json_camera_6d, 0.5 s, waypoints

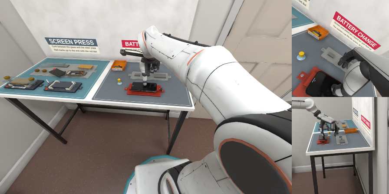R -2 -117 685, -4 70 71, 9 -70 70, 76, tips 21 18 176, 34 116 178, 9 116 178, -14 57 94, -30 56 84. Camera 454, 0 -71 -71
{"arm": {"position": [-0.002, -0.117, 0.685], "rotation": [-0.995, -0.093, 0.033, 0.089, -0.704, 0.705], "gripper": 0.076, "thumb": [0.021, 0.018, 0.176], "index": [0.034, 0.116, 0.178], "middle": [0.009, 0.116, 0.178], "ring": [-0.014, 0.057, 0.094], "little": [-0.030, 0.056, 0.084]}}

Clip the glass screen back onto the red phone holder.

{"arm": {"position": [0.014, -0.153, 0.623], "rotation": [-0.995, -0.090, 0.038, 0.092, -0.722, 0.686], "gripper": 0.078, "thumb": [0.021, 0.017, 0.177], "index": [0.033, 0.115, 0.178], "middle": [0.009, 0.116, 0.178], "ring": [-0.014, 0.057, 0.093], "little": [-0.030, 0.056, 0.084]}}
